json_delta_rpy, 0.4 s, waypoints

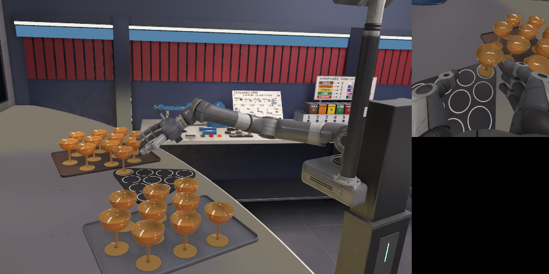R 497 720 132, 29 77 -57, 94 -35 0, 96, tips 0 -61 176, 30 58 178, 0 58 178, -30 58 178. Base. Camera -777 1115 575, 84 -45 -29, -46 -88 3

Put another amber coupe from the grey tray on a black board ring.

{"arm": {"position": {"x": -133.0, "y": -63.9, "z": 17.4}, "rotation": {"roll": -0.2, "pitch": 0.3, "yaw": 13.2}, "thumb": {"thumb_x": 0.0, "thumb_y": -0.4, "thumb_z": 0.0}, "index": {"index_x": 0.0, "index_y": -0.1, "index_z": -0.1}, "middle": {"middle_x": 0.0, "middle_y": 0.1, "middle_z": -0.1}, "ring": {"ring_x": 0.0, "ring_y": 0.4, "ring_z": 0.0}}, "base": {"forward": 0.1, "left": 0.0, "turn_left": 0.0}}
